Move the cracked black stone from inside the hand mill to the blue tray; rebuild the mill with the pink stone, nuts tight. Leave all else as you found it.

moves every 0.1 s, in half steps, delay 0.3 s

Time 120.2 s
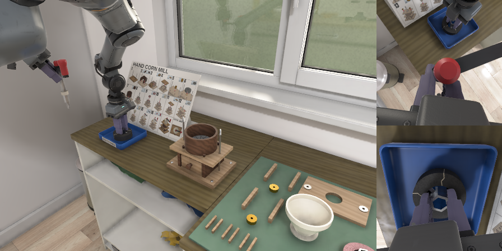C530 R426640491500600500547500588024e455528438 L374584496557582507512500401015e275501453

R500496500
R500482500
R502464501
R505440498
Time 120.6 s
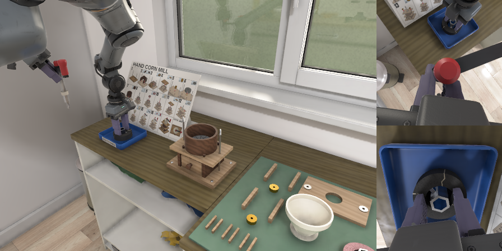C530 R426641491500600500547500588040e454528438 L374584496557582507512500401015e275501453

R509422491e565440516
R527420476e581436511
R546428459
R563444446
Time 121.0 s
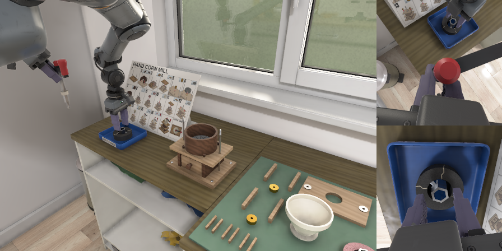C530 R426633491500600500547500588040e461522440 L374584496557582507512500401015e275501453

R568458440
R570464436
R570464436
R570464436e582466459
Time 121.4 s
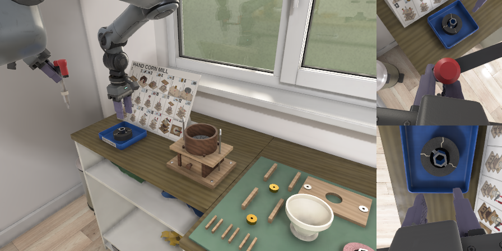C530 R436617483500600501547499588040e482510440 L374584496557582507512500401015e275501453

R570464436
R570466436
R570466436
R566466443
